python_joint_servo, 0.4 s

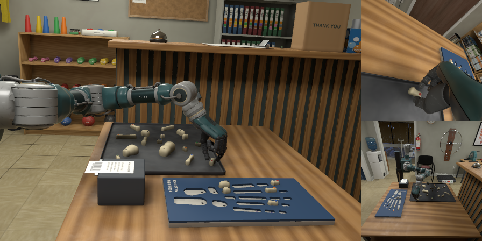R joints 81 13 84 106 -82 -63 -3, 228 -653 30, 0 1 -100, -42 -91 -1, 8, tips 15 30 125, 15 64 125, 7 44 74, -10 40 66, -21 39 59. Torso joints 502. Base. Camera -770 -388 413, 96 -15 -26, -14 -99 6
arm.servo_j([1.417, 0.224, 1.464, 1.842, -1.434, -1.104, -0.044])
arm.gripper.move(0.008)
arm.move_thumb(0.015, 0.030, 0.125)
arm.move_index(0.015, 0.064, 0.125)
arm.move_middle(0.007, 0.044, 0.074)
arm.move_ring(-0.010, 0.040, 0.066)
arm.move_little(-0.021, 0.039, 0.059)
torso.move(0.502)
base.move(0.000, 0.000, 0.000)

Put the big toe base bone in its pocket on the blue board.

arm.servo_j([1.404, 0.222, 1.481, 1.844, -1.418, -1.093, -0.044])
arm.gripper.move(0.000)
arm.move_thumb(0.015, 0.038, 0.125)
arm.move_index(0.015, 0.059, 0.125)
arm.move_middle(0.007, 0.043, 0.074)
arm.move_ring(-0.010, 0.040, 0.065)
